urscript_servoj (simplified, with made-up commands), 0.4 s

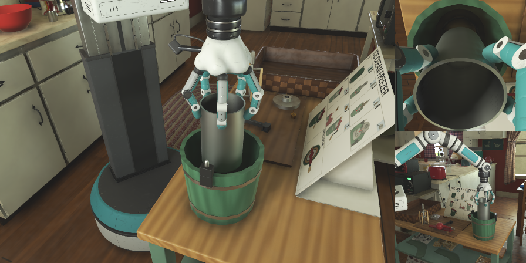R joints 0 48 78 0 54 -74, 700 1 267, 0 0 -100, 29 96 0, 85, tips 0 -51 146, 48 -15 146, 30 41 146, -30 41 146, -48 -16 146. Torso joints 799. Camera 1132 -288 572, -73 38 -57, 49 87 -4
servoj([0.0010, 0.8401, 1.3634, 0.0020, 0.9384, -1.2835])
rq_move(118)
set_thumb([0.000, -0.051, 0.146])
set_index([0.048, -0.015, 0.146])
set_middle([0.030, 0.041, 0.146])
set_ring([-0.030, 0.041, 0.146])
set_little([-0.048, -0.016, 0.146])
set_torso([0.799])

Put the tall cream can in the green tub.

servoj([0.0009, 0.9800, 1.3407, 0.0023, 0.8182, -1.2836])
rq_move(142)
set_thumb([0.000, -0.035, 0.143])
set_index([0.026, -0.009, 0.140])
set_middle([0.017, 0.022, 0.140])
set_ring([-0.018, 0.020, 0.140])
set_little([-0.026, -0.008, 0.141])
